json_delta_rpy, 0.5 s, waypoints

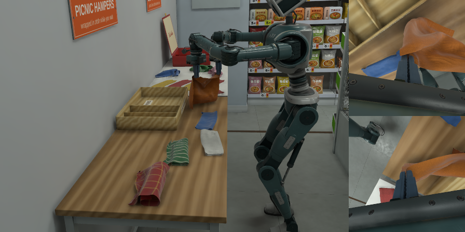R 413 -45 197, 0 1 -100, 71 71 0, 2. L 536 75 208, 1 1 -100, -70 -71 -1, 2. Base. Camera 362 2136 706, 14 -93 -34, -99 -13 -4

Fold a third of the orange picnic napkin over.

{"right": {"position": {"x": -14.4, "y": -37.3, "z": 40.1}, "rotation": {"roll": 0.0, "pitch": 0.0, "yaw": 18.7}, "grip": 0.01}, "left": {"position": {"x": -60.0, "y": -1.4, "z": 29.0}, "rotation": {"roll": -0.2, "pitch": 0.2, "yaw": 18.8}, "grip": 0.00}, "base": {"forward": 0.1, "left": 0.0, "turn_left": 0.0}}
